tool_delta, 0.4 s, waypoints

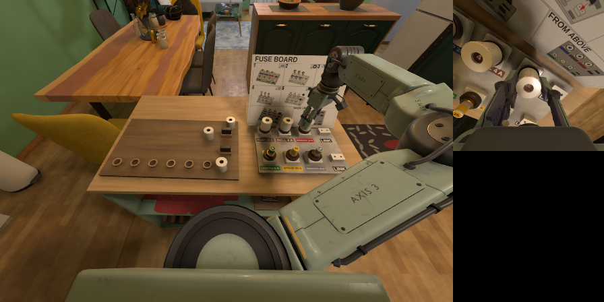R 348 448 488, 0 100 0, 84 0 54, 41. Base. Head 1 53. Camera 537, 0 80 60, 100 0 0

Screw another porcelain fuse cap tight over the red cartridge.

R500500500500500453515 B500500500
